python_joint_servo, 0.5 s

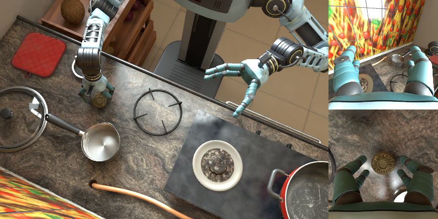R joints 42 29 -28 91 41 -102 101, 566 -230 40, 23 6 -97, 27 -96 0, 69, tips 19 -43 131, 19 42 131, -19 42 131, -19 -42 131. L joints 16 66 6 140 60 -41 115, 495 183 359, 84 -53 -7, -54 -84 -2, 112, tips 19 66 131, 19 -66 131, -19 -66 131, -19 66 131. Torso joints 641. Camera 832 128 1041, -31 -10 -94, -41 91 4
right.servo_j([0.727, 0.505, -0.483, 1.586, 0.720, -1.775, 1.762])
right.gripper.move(0.069)
right.move_thumb(0.019, -0.043, 0.131)
right.move_index(0.019, 0.042, 0.131)
right.move_middle(-0.019, 0.042, 0.131)
right.move_ring(-0.019, -0.042, 0.131)
left.servo_j([0.285, 1.143, 0.098, 2.441, 1.045, -0.724, 2.006])
left.gripper.move(0.112)
left.move_thumb(0.019, 0.066, 0.131)
left.move_index(0.019, -0.066, 0.131)
left.move_middle(-0.019, -0.066, 0.131)
left.move_ring(-0.019, 0.066, 0.131)
torso.move(0.641)

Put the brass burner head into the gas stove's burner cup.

right.servo_j([0.875, 0.397, -0.571, 1.283, 0.718, -1.890, 1.701])
right.move_index(0.019, 0.043, 0.132)
right.move_middle(-0.019, 0.043, 0.132)
right.move_ring(-0.019, -0.043, 0.132)
left.servo_j([0.284, 1.143, 0.100, 2.442, 1.047, -0.723, 2.005])
